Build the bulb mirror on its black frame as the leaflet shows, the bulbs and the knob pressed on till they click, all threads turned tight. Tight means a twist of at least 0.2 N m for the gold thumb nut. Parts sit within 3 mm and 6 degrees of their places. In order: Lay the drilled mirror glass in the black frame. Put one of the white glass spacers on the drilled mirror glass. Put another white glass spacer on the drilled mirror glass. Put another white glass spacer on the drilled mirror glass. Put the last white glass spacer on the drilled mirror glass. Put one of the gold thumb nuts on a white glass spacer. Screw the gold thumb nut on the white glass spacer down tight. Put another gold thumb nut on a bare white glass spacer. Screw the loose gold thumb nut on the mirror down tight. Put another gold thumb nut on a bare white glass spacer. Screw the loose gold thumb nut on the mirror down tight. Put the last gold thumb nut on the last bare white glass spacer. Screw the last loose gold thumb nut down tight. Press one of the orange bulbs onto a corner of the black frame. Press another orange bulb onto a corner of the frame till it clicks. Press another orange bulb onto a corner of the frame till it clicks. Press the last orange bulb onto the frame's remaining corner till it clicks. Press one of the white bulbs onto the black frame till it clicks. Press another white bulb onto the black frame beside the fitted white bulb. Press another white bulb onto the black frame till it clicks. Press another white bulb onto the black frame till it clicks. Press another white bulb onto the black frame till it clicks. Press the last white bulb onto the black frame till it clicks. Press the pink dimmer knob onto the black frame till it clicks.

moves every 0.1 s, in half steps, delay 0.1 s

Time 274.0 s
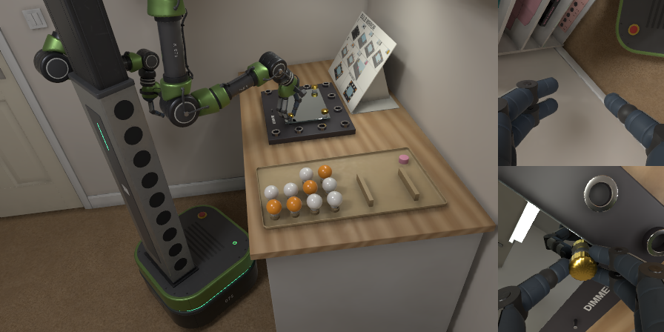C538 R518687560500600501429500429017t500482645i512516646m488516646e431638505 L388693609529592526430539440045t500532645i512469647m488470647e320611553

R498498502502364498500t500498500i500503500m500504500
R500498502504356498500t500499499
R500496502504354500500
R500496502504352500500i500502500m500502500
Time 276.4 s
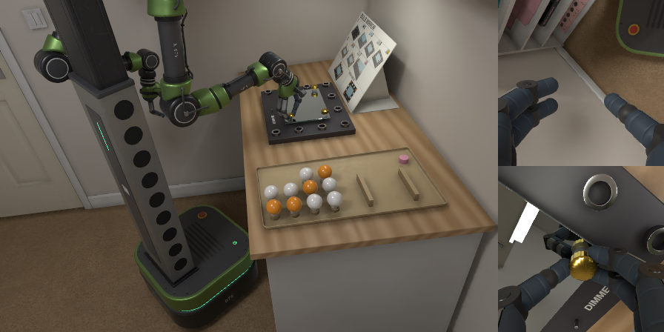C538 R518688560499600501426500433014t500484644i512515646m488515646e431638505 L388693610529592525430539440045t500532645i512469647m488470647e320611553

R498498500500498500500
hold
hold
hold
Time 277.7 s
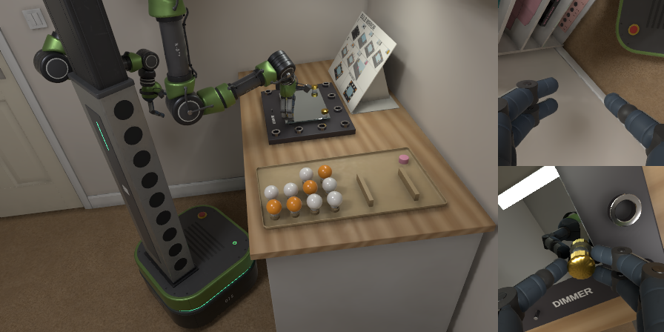C538 R518687560500600499475499403021t500480645i512518646m488517646e434639508 L388693609530592526430539440045t500532645i512469647m488470647e320611553

R500498502502478500500t500526487i500478491m500479491
Rt500520491i500483493m500484493
R500496500t500522490i500481492m500482492
R500496500500502500500t500525488i500479491m500479491
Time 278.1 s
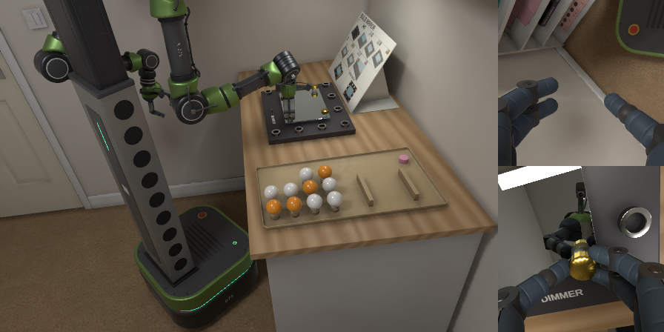C538 R518687560500600500491500400016t500483644i512515646m488515646e437639510 L388693609529592525430539440045t500532645i512469647m488470647e320611553

R500496500500514500500t500526487i500478490m500478490
R500496500500530500500
R500496500502542500500
R500496500502550498500t500524488i500481491m500480491
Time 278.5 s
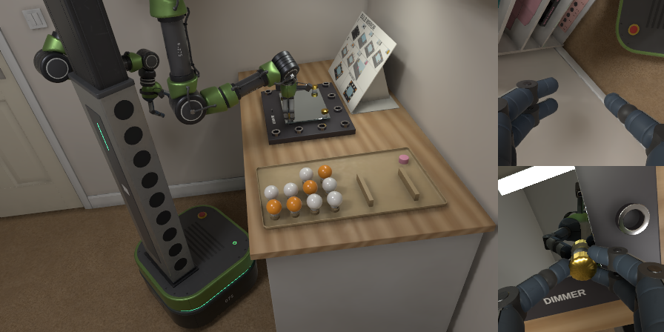C538 R518687560499600500478500402015t500483644i512514646m488515646e436639509 L388693609529592525430539440045t500532645i512469647m488470647e320611553

R500496500502554498500t500519492i500485494m500483494
R500496500500556498500t500522490i500483493m500481492
R500496500500556500500t500525488i500481491m500478490
R500496500502554500500t500526486i500480490m500477489
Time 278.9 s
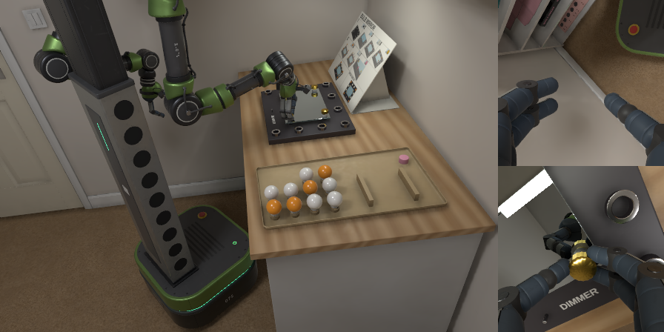C538 R518687560500600500455500411015t500482644i512514645m488516646e433639507 L388693609529592526430539440045t500532645i512469647m488470647e320611553

R500496500502540500500t500526487i500480491
hold
R498494500500512498500
hold
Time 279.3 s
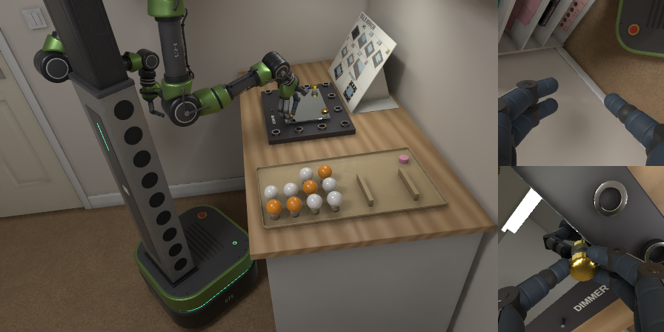C538 R518687560500600500438500422015t500483644i512514645m488516646e431638506 L388693609529592526430539440045t500532645i512469647m488470647e320611553

hold
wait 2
Rt500514495i500490496m500488496
Rt500501500i500499500m500499500
Rt500499500i500501500m500501500
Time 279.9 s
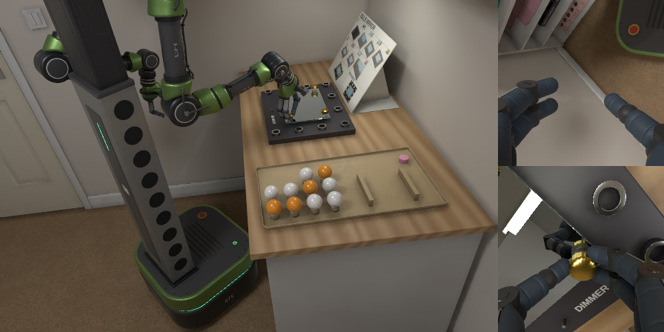C538 R518687560500600500438500422016t500482644i512514646m488516646e431638506 L388693609529592526430539440045t500532645i512469647m488470647e320611553

Rt500498500i500503500m500502500
R498498502t500497499i500503499m500503499
Rt500493500i500508500m500507500
Rt500492501i500510500m500508500
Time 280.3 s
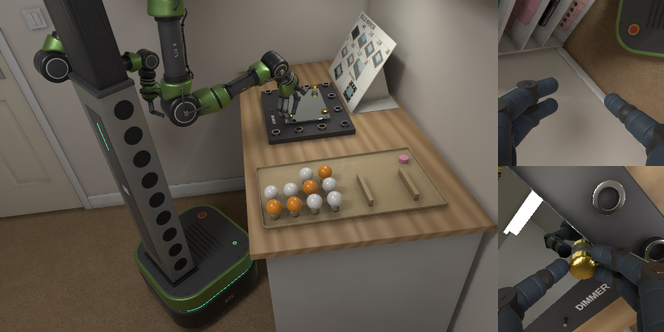C538 R518687560500600500437500422023t500479644i512518646m488520646e431638506 L388693609530592526430539440045t500532645i512469647m488470647e320611553

Rt500496501i500509500m500506500
Rt500498501i500504500
hold
R502484496
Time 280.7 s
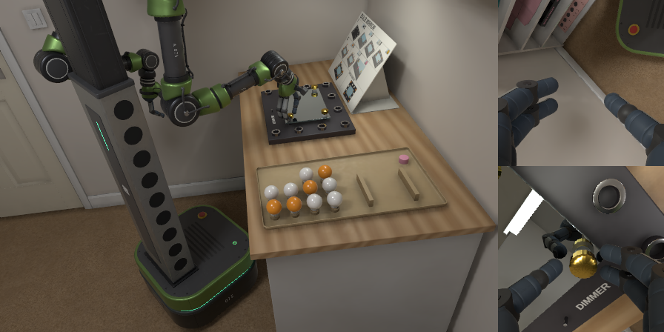C538 R518687560500600500437500423037t500473645i512527646m488526646e431638506 L388693609530592526430539440045t500532645i512469647m488470647e320611553

R505456493500502500500
R524440479500508500500t500494500i500505500m500506500
R550442456500518500500
R581458427500530502500
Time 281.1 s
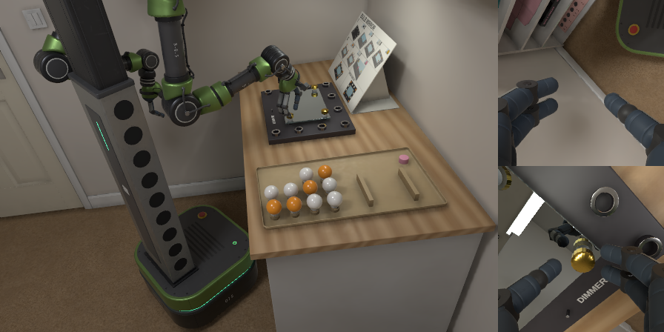C538 R520681559500600500435501424041t500470645i512528646m488529646e432638506 L388693609530592526430539440045t500532645i512469647m488470647e320611553

R608476402500540500500
R618490381500546500500
R618496365498550500500
R607500350498552500500
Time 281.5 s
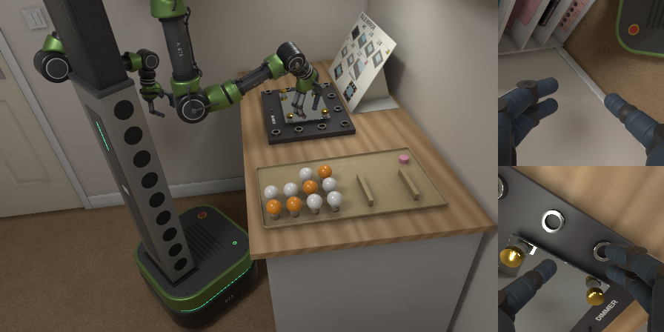C538 R538677541500600501419500442048t500467645i512532646m488532646e442639512 L388693609530592525430539440045t500532645i512469647m488470647e320611553

R589500338498552500500
R568500328498552500500
R547500320498552498500
R523500317498552498500
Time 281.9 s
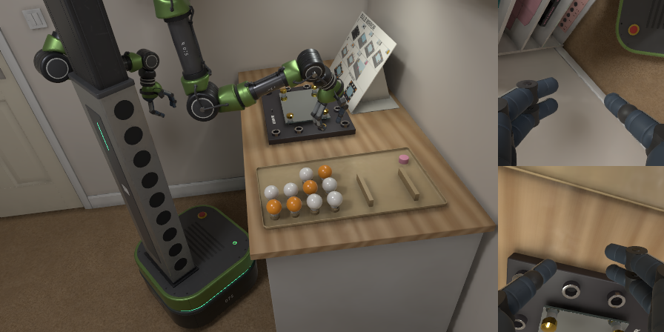C538 R550677519499600501407500463048t500467645i512532646m488532646e449639513 L388693609530592525430539440045t500532645i512469647m488470647e320611553

R500500315498552498500
R476500317498552500500
R455500320498550500500
R431500328498550500500
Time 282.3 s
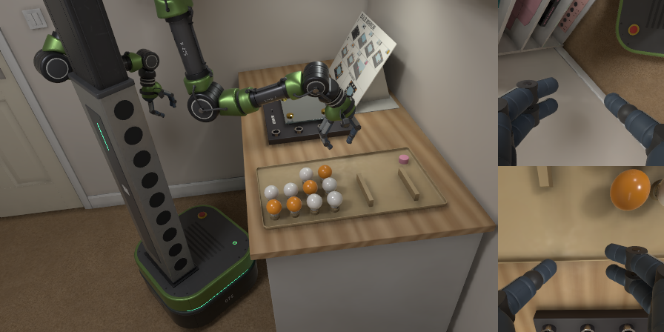C538 R550677490500600502400500491048t500467645i512532646m488532646e452639511 L388693609530592526430539440045t500532645i512469647m488470647e320611553

R410500337498550500500
R392500351496552500500
R373500365496552502500
R357500383496552502500
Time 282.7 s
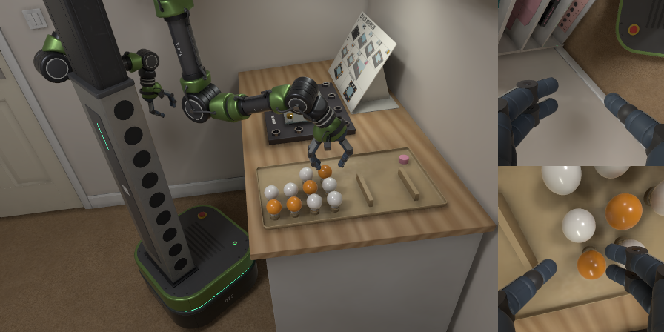C538 R537677464501600501402500518048t500467645i512532646m488532646e448639510 L388693609529592526430539440045t500532645i512469647m488470647e320611553

R343500402498552502500
R337500421498550502500
R338500435498548502500
R360506449498540502500
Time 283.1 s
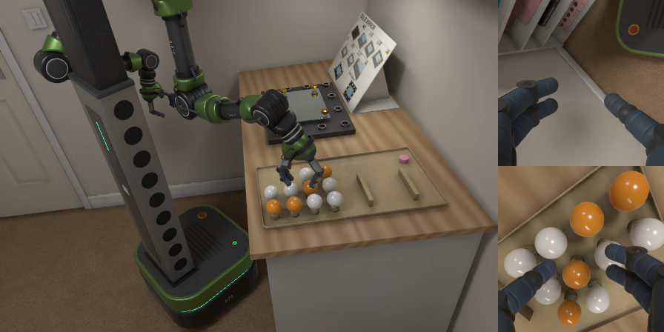C538 R513677448501600501410500544048t500467645i512532646m488532646e441639516 L388693609530592526430539440045t500532645i512469647m488470647e320611553

R393514463498532502500
R431518477498520502500
R463516490
hold
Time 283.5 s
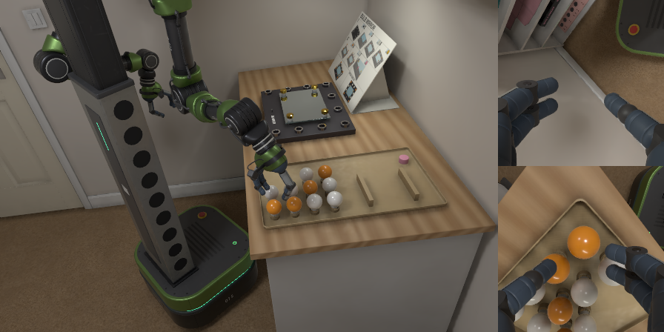C538 R497679442500600501419500558048t500467645i512532646m488532646e437638524 L388693609530592526430539440045t500532645i512469647m488470647e320611553

hold
hold
hold
hold
R504524502
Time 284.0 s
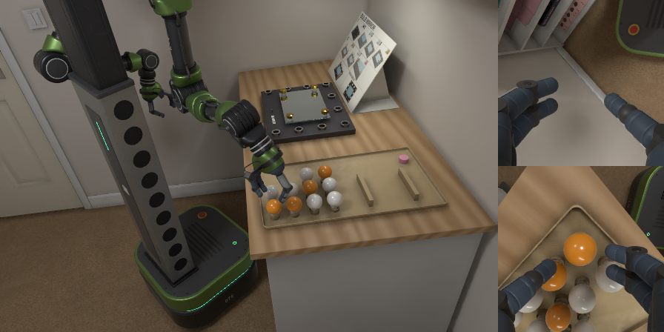C538 R496680442500600500419500559048t500467645i512532646m488532646e437638525 L388693609530592526430539440045t500532645i512469647m488470647e320611553

R506548501
R506562501
R502558500
R500542500
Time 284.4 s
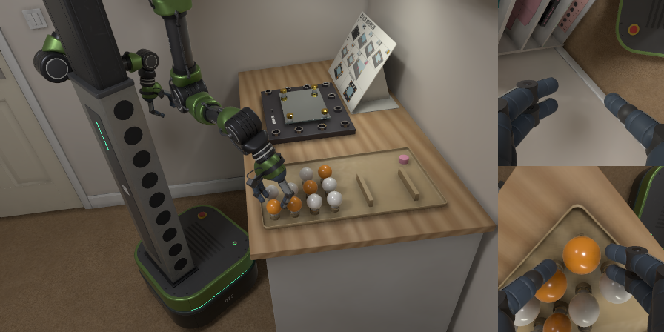C538 R496686442500600501419499559048t500467645i512532646m488532646e436638525 L388693609530592526430539440045t500532645i512469647m488470647e320611553

hold
hold
Rt500504500i500497500m500496500
Rt500505500i500496500
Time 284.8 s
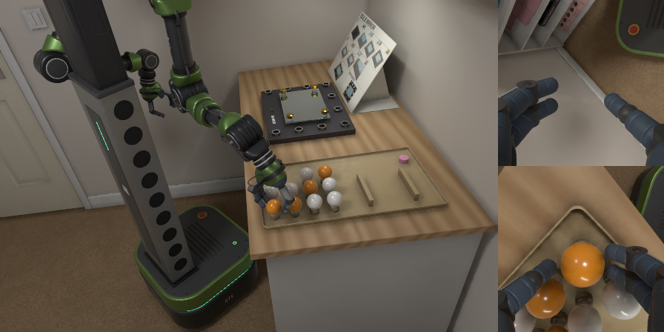C538 R496691442500600500419499559047t500467645i512531646m488532646e436638525 L388693609530592526430539440045t500532645i512469647m488470647e320611553

Rm500495500
Rt500505500i500496500m500496500
Rt500505500i500496500m500496500
Rt500499500m500501500
Rt500502499i500499500m500498500
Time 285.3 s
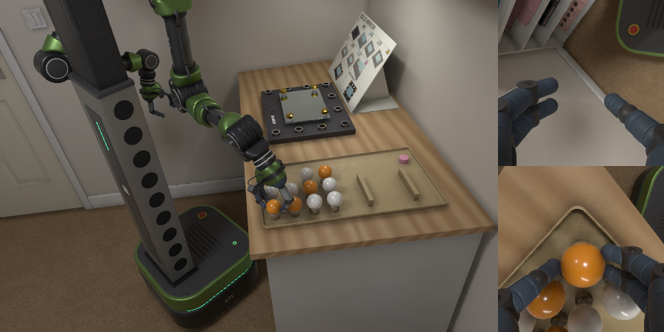C538 R496691442500600500419500559039t500472646i512527646m488528647e436638525 L388693609530592526430539440045t500532645i512469647m488470647e320611553

Rt500505498i500497499m500496499
Rt500510498i500495499m500493499
Rt500509498
Ri500494499
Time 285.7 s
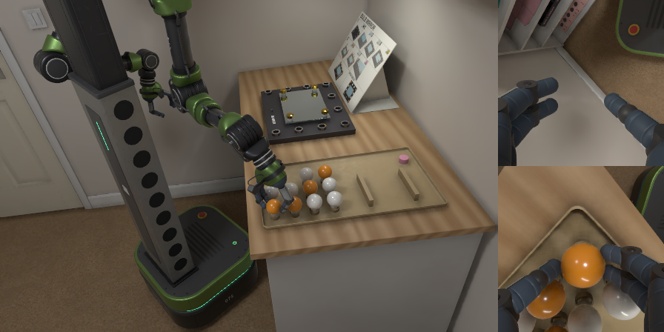C538 R496691442500600500419500559037t500473645i512527646m488528647e436638525 L388693609530592526430539440045t500532645i512469647m488470647e320611553

Rm500492498
hold
hold
R500468502t500507499m500494499
R502436502t500506499i500495499
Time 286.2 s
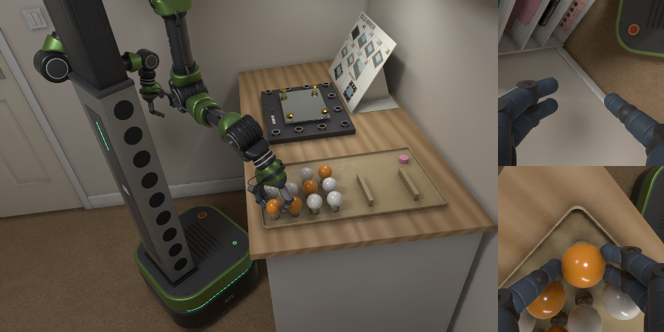C538 R496690442500600500419500559037t500473645i512527646m488528646e436638525 L388693609530592526430539440045t500532645i512469647m488470647e320611553

R509404507500496500500t500505499i500496499m500495499
R520390518500492500500
R549406543500480500500
R580434568500468500500t500505499
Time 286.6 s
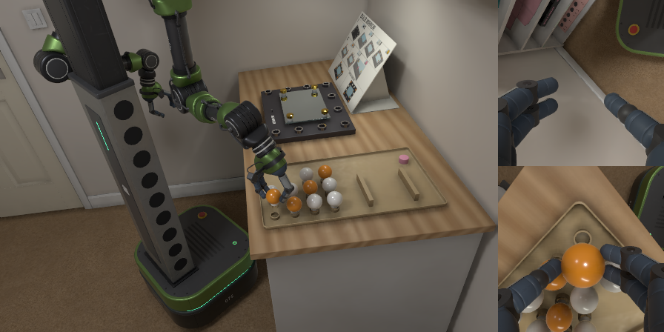C538 R498676444500600500418500557037t500473645i512527646m488528647e437638523 L388693609530592526430539440045t500532645i512469647m488470647e320611553

R608464591500456500500
R626482607502448500500t500504499m500496499
R631492619502444500500i500497499
R630498629502442500500
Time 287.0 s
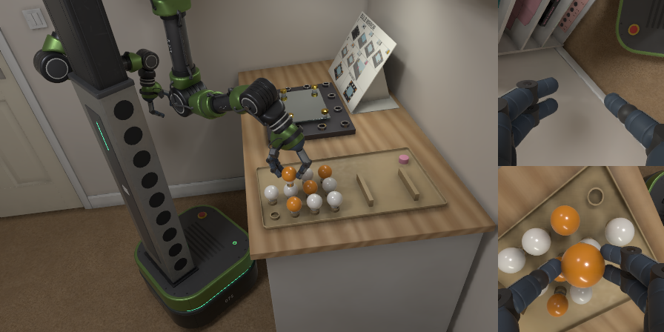C538 R512670455499600499409500540038t500473645i512527646m488528647e437639520 L388693609530592526430539440045t500532645i512469647m488470647e320611553

R622498640502442498500
R610500649502442498500
R595500659502444498500
R582500666502444498500
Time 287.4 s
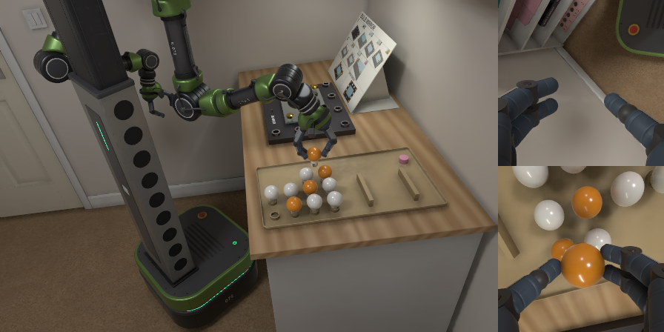C538 R531670475499600499401499511038t500473645i512527646m488528647e441639514 L388693609529592526430539440045t500532645i512469647m488470647e320611553

R571500671502446498500
R563500676502446498500
R551500680502446500500
R537500681502446500500
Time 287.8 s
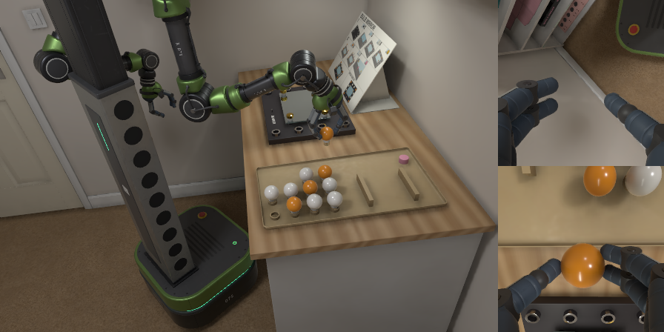C538 R544670501500600499402499481038t500473645i512527646m488528647e445639512 L388693609529592526430539440045t500532645i512469647m488470647e320611553

R522500685504448500500
R506500684504448500500
R490500686504450500500
R477500683502450500500
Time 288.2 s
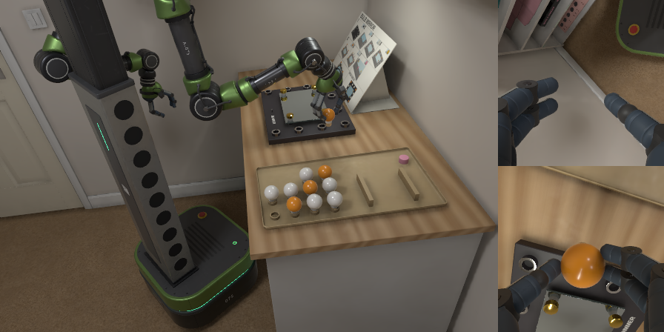C538 R549670530500600499411499454038t500473645i512527646m488528647e451639513 L388693609529592526430539440045t500532645i512469647m488470647e320611553

R469500682502452500500
R461500681502452500500
R449500678502452500500
R436498674502452500500
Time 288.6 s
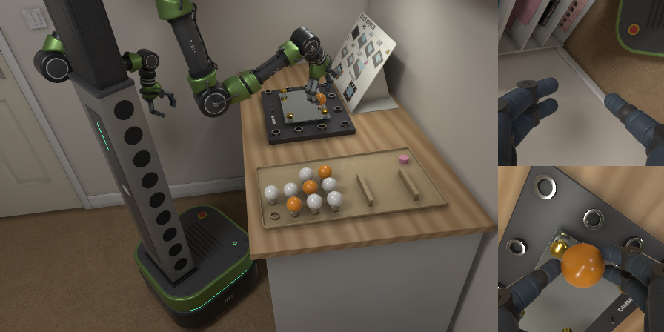C538 R545670558500600499426499433038t500473645i512527646m488528647e455639517 L388693609529592526430539440045t500532645i512469647m488470647e320611553

R421500667502452500500
R411500662502454500500
R398500656502454500500
R391500650502454502500
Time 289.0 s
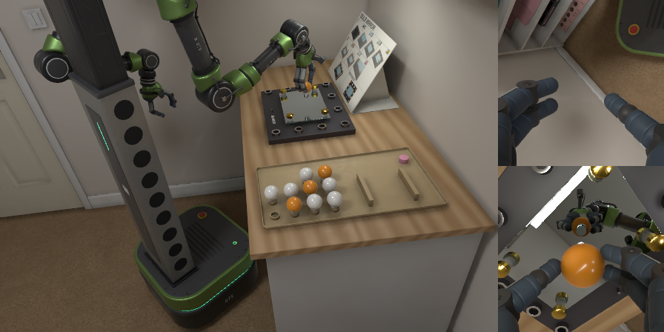C538 R534670585500600499446499416038t500473645i512527646m488528647e457638522 L388693610529592526430539440045t500532645i512469647m488470647e320611553

R385500645502454502500
R380502642502456502500
R382504635502458502500
R387510627502460502500
